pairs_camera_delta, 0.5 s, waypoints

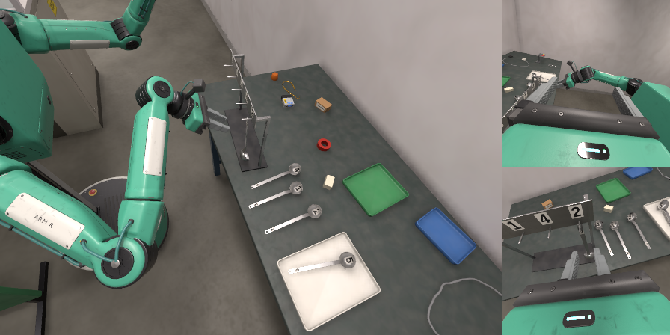R -85 -133 684, 71 20 68, 25 83 -50, 30. L -252 -499 620, 18 87 -46, -96 6 -26, 110. Base. Camera 773, 8 -54 -84

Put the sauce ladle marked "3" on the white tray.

R: position x=+19 y=-13 z=-2 rotation rx=+0.1 ry=-0.1 rz=+0.1 | L: position x=+0 y=+1 z=+0 rotation rx=+0.0 ry=+0.1 rz=+0.0 | base forward=+0 left=+0 turn_left=+0.0
